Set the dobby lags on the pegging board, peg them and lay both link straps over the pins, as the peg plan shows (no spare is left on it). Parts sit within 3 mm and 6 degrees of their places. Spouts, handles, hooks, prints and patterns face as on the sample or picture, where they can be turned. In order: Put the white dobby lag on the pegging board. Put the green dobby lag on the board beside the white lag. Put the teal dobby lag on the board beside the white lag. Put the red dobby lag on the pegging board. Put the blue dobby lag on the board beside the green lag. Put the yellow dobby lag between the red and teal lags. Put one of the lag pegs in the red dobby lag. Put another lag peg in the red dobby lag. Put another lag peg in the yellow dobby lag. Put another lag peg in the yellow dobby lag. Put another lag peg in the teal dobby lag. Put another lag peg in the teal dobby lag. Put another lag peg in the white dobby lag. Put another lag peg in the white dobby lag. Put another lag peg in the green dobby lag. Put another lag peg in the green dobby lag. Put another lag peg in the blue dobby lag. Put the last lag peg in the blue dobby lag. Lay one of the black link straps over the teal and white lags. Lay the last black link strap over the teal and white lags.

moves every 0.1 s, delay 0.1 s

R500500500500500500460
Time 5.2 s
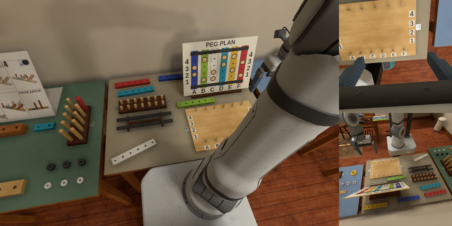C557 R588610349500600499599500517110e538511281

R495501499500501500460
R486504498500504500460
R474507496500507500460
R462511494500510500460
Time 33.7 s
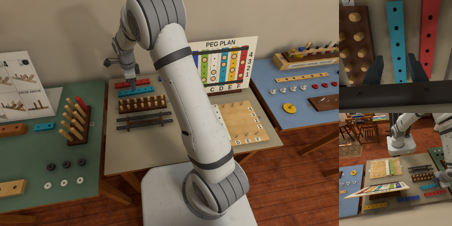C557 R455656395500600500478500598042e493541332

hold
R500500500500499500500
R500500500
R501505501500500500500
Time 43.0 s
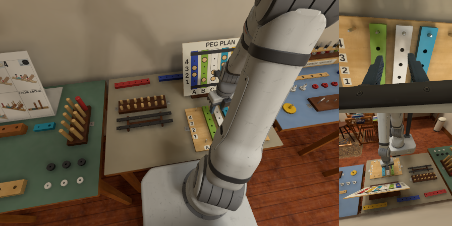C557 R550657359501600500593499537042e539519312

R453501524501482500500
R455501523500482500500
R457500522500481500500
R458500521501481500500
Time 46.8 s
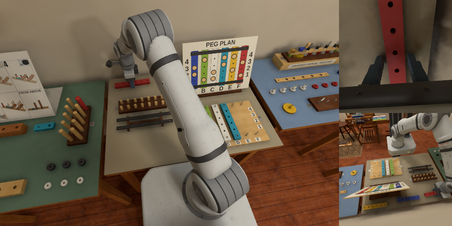C557 R450670412499600505480494598042e488556344

hold
R500500500
hold
hold
hold
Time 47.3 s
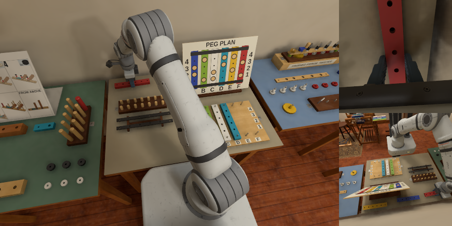C557 R450670412499600505480495598029e488556344

hold
hold
R500491500
R502481499
R509470495500503500500
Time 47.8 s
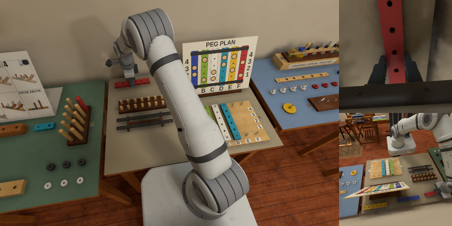C557 R450667412499600505480495598029e489554342

R518466490500506500500
R529471484499509500500
R536479480499511500500
R540487478499513500500
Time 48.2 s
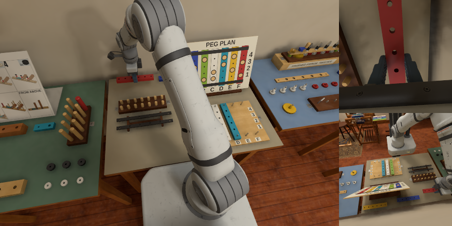C557 R460655406499600505491495599029e496542336

R541490477499513499500
R542493477499513499500
R542494477499513500500
R542495477499514500500
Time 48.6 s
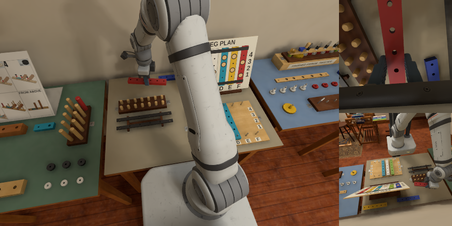C557 R478652396500600504510496599029e506533329

R542496477499514500500
R542497478500513499500
R543497478499513499500
R543497478499513500500
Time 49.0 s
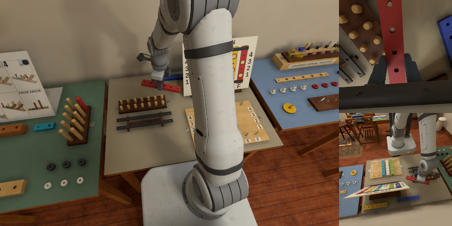C557 R495651387501600504530496595029e515526322

R543497478499513500500
R542498479500513500500
R542498479500513500500
R543498480499514500500
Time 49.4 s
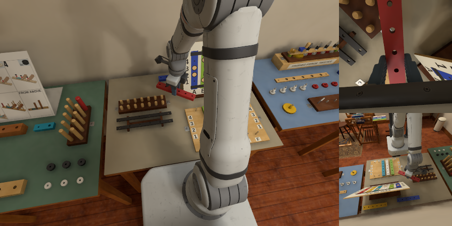C557 R513650378501600503547497588029e523521315

R544498480499514500500
R544500481499513499500
R544500482499513499500
R545500484499514500500
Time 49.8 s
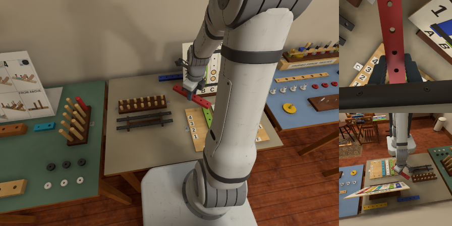C557 R531650370501600502564498577029e531518310

R546501485500515500500
R546502486500515500500
R546503487500515500500
R546503488499514500500
